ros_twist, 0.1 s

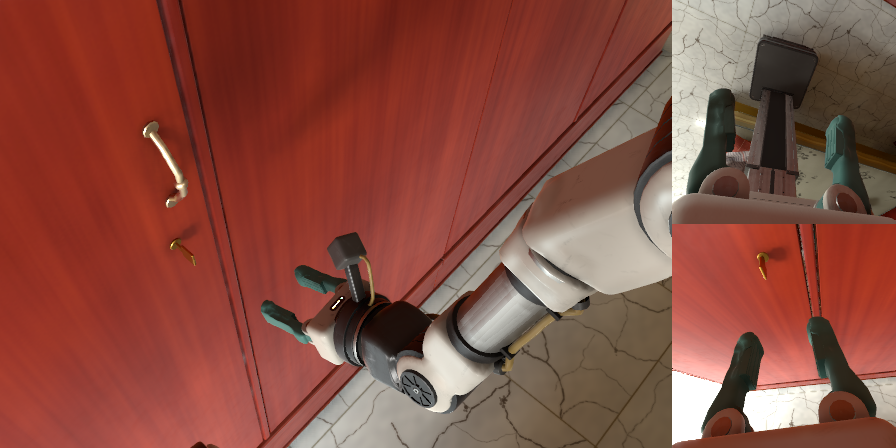R 513 -151 1127, 89 -7 -45, -8 -100 -1, 36. L 393 87 1195, 0 0 -100, 0 -100 0, 72. Camera 291 114 1816, 29 -44 -85, -83 -56 1

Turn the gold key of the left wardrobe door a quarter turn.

right_twist: {linear: {x: 0.130, y: 0.039, z: -0.060}, angular: {x: -0.18, y: -0.77, z: -0.13}}
right_gripper: {position: 0.036}
left_twist: {linear: {x: 0.000, y: 0.000, z: 0.000}, angular: {x: 0.00, y: 0.00, z: 0.00}}
left_gripper: {position: 0.072}
